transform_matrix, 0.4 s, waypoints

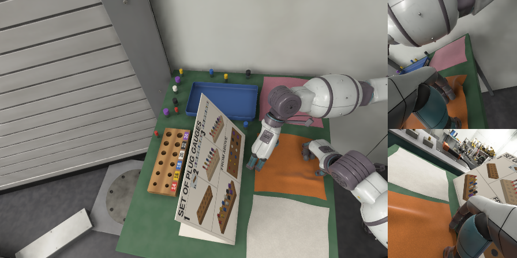R 771 -224 24, 5 -3 -100, 64 77 1, 44, tips 21 26 153, 30 90 154, 6 91 154. L 588 -189 23, 5 0 -100, -18 98 0, 43, tips 21 -26 153, 30 -90 155, 6 -90 155. Base. Camera 911 193 945, 10 -53 -84, -99 3 -14
right matrix: -0.766 0.641 0.050 0.771 0.641 0.767 -0.025 -0.224 -0.055 0.013 -0.998 0.024; gripper: 0.044; thumb: 0.021 0.026 0.153; index: 0.030 0.090 0.154; middle: 0.006 0.091 0.154
left matrix: -0.983 -0.177 0.046 0.588 -0.177 0.984 0.004 -0.189 -0.046 -0.004 -0.999 0.023; gripper: 0.043; thumb: 0.021 -0.026 0.153; index: 0.030 -0.090 0.155; middle: 0.006 -0.090 0.155
base: 0.000 0.000 0.000

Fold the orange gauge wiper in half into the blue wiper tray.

right matrix: -0.765 0.642 0.051 0.771 0.641 0.767 -0.025 -0.224 -0.055 0.013 -0.998 0.021
left matrix: -0.983 -0.177 0.047 0.589 -0.177 0.984 0.004 -0.189 -0.047 -0.004 -0.999 0.017; thumb: 0.021 -0.027 0.153; middle: 0.006 -0.089 0.155
